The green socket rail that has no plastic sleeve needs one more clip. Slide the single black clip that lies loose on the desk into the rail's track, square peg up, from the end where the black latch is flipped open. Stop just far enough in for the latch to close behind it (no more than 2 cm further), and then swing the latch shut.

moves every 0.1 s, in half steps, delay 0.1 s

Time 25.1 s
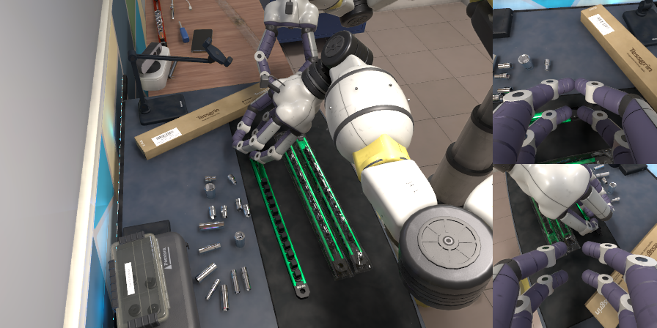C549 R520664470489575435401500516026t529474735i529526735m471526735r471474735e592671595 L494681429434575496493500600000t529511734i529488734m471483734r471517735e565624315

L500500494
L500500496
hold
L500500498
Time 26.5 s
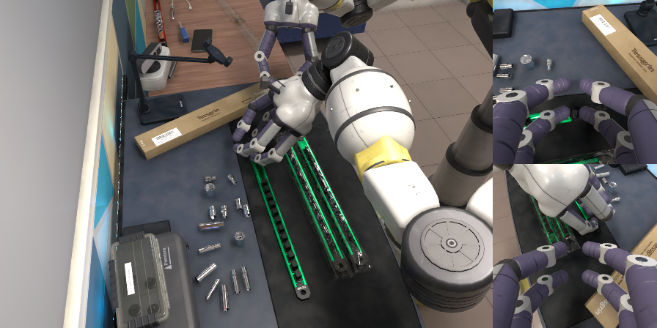C549 R520664470489575435401500516026t529474735i529526735m471526735r471474735e592671595 L494681427434575495493500600017t529521734i529479734m471479734r471521734e566624314

L500490500
L502478498
R496502492 L502458492
R492504482 L506450478t500503500i500498500m500498500r500502500
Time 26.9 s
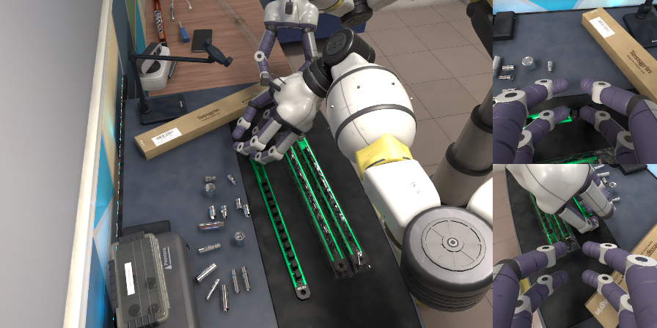C549 R520665470489575435401500516026t529474735i529526735m471526735r471474735e592671595 L495679427434575496493500600018t529522734i529478734m471478735r471522735e566623314

R486506464 L511462448500496500500
R481508448 L521482420i500498500r500502500
R473514430e475494444 L525496400500494500500
R467516418e473494434 L527500394
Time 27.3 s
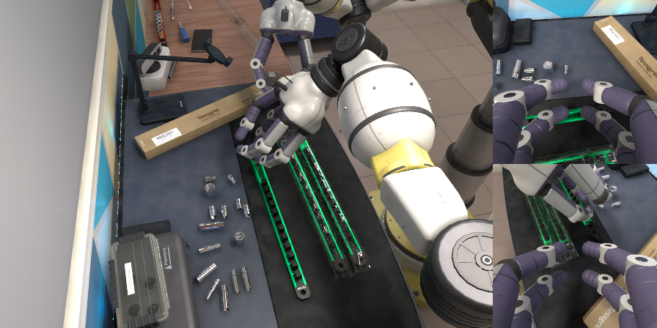C549 R516666461490576435401500516026t529474735i529526735m471526735r471474735e589670590 L498671415434575494491500600023t529525734i529476735m471476735r471524735e570619306

R463516414500500502500e473490430 L527502396500496500500
R463516412500500502500e475488430 L529502392498494500500
R465514414e479486432 L529502392498494500500
R467516420e483488438 L527502396500494500500
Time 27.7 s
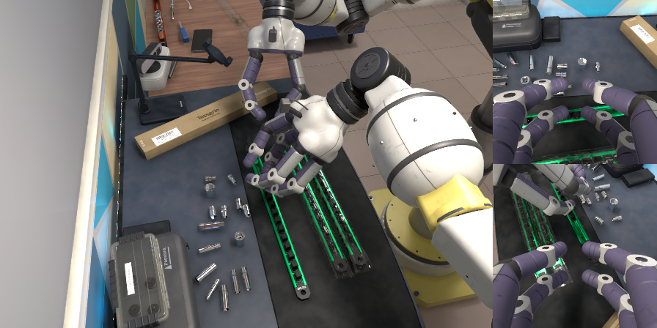C549 R509670443492576435401501514026t529474735i529526735m471526735r471474735e583668575 L504672392434574492488500599024t529525734i529476735m471476735r471524735e586615287

R473516436e489494452 L525502406500494500500
R481518452e496500466 L521506420
R488520472e504506482 L513516444498496498500
R494524484e508512492 L508526468
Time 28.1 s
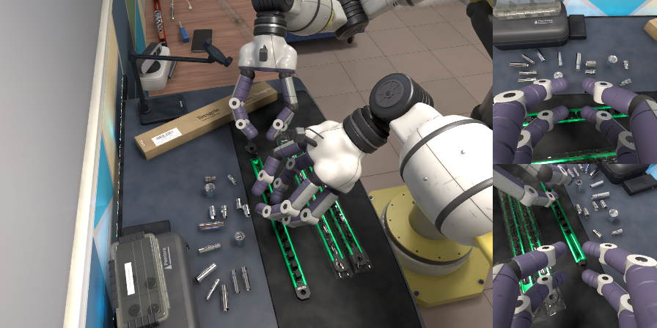C549 R504673431491576436401501514026t529474735i529526735m471526735r471474735e580665564 L508673374434574490485499599024t529525734i529476735m471476735r471524735e604610272

R498528492 L504532488
R500530496 L502530496
R502522496 L500524500
R500518498 L500518502t500497500i500503500m500502500r500498500
